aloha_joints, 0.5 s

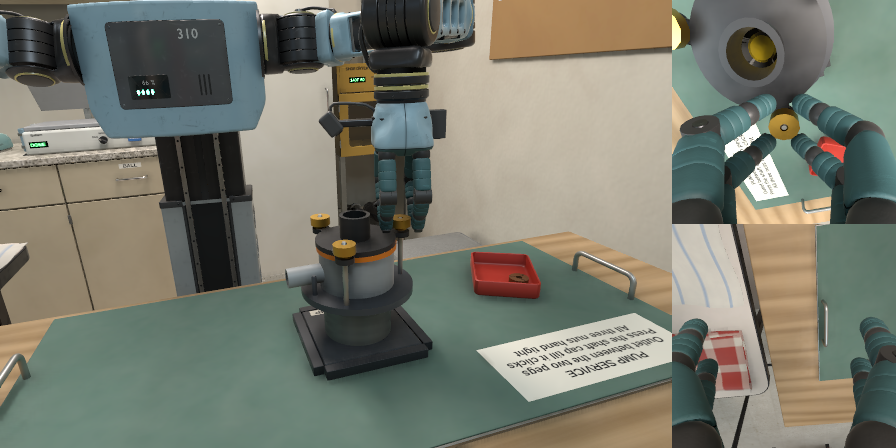R joints 112 54 -102 103 -76 93 138, 470 -234 243, 0 0 -100, 0 100 0, 112, tips 19 -66 131, 19 66 131, -19 66 131, -19 -66 131. L joints 97 60 -100 97 -87 86 -154, 494 300 158, 0 0 -100, -98 19 0, 11, tips 19 14 131, 19 -14 131, -19 -14 131, -19 14 131. Torso joints 742. Base. Camera 966 146 322, -93 15 -33, 17 98 -4
[1.701, 1.048, -1.738, 1.700, -1.517, 1.505, -2.686, 0.10, 0.019, 0.014, 0.131, 0.019, -0.014, 0.131, -0.019, -0.014, 0.131, -0.019, 0.014, 0.131, 1.956, 0.936, -1.787, 1.791, -1.331, 1.616, 2.406, 1.00, 0.019, -0.066, 0.131, 0.019, 0.066, 0.131, -0.019, 0.066, 0.131, -0.019, -0.066, 0.131, 0.742, 0.000, 0.000, 0.000]

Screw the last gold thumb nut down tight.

[1.683, 1.051, -1.726, 1.703, -1.529, 1.500, -1.465, 0.10, 0.019, 0.014, 0.131, 0.019, -0.014, 0.131, -0.019, -0.015, 0.131, -0.019, 0.014, 0.131, 1.951, 0.938, -1.791, 1.795, -1.336, 1.609, 2.408, 1.00, 0.019, -0.066, 0.131, 0.019, 0.066, 0.131, -0.019, 0.066, 0.131, -0.019, -0.066, 0.131, 0.745, 0.000, 0.000, -0.001]
